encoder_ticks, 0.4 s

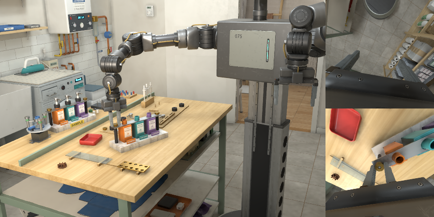R joints 87 58 -103 80 -73 1 50, 516 -510 130, 1 0 -100, -88 47 0, 24. L joints 129 43 -120 129 -71 20 -165, 421 291 335, 0 0 -100, -39 92 0, 110. Torso joints 865. Base. Camera 1658 650 709, -76 -58 -30, -60 80 -3
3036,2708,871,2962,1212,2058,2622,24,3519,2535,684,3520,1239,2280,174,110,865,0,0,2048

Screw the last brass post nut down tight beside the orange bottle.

3035,2709,872,2963,1212,2058,2589,0,3519,2536,684,3520,1239,2280,174,110,865,0,0,2048
